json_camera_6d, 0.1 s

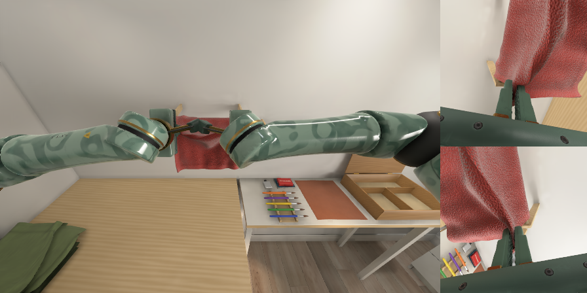R 47 -48 448, 1 -19 98, 0 -98 -19, 6. L -135 -51 450, 0 -18 98, -1 98 18, 6. Base. Head 0 32. Camera 1492, 0 -85 -52
{"right": {"position": [0.047, -0.048, 0.448], "rotation": [-1.000, -0.006, 0.005, 0.005, -0.982, -0.191], "gripper": 0.006}, "left": {"position": [-0.135, -0.051, 0.450], "rotation": [1.000, 0.009, -0.003, -0.009, 0.983, 0.181], "gripper": 0.006}, "base": [0.000, 0.000, 0.000], "head": [0.002, 0.551]}

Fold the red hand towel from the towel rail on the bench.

{"right": {"position": [0.048, -0.026, 0.428], "rotation": [-0.999, -0.026, 0.024, 0.023, -0.993, -0.114], "gripper": 0.004}, "left": {"position": [-0.134, -0.029, 0.432], "rotation": [0.999, 0.022, -0.026, -0.019, 0.994, 0.103], "gripper": 0.005}, "base": [0.000, 0.000, 0.000], "head": [0.003, 0.552]}
